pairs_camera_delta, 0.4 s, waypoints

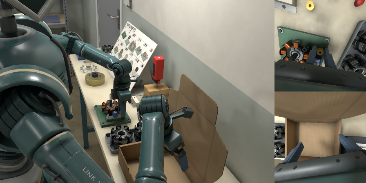R 100 188 837, 28 71 64, 56 42 -71, 110. L -66 89 1212, -3 87 49, 33 47 -82, 24. Base. Camera 720, 3 -87 -49

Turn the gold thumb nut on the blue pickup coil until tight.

R: position x=+0 y=+0 z=+0 | L: position x=+3 y=+1 z=-2 rotation rx=-0.7 ry=+36.6 rz=+20.4 grip=-10 | base forward=+0 left=+0 turn_left=+0.0
